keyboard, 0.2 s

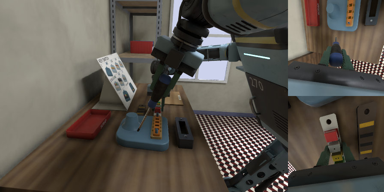R 79 339 831, 0 100 0, -100 0 10, 35. L 46 123 443, -36 91 22, 87 41 -28, 29. Base. Camera 364, 1 31 95, 100 -2 0

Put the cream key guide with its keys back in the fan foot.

R> r32 s1 x35 L> x29
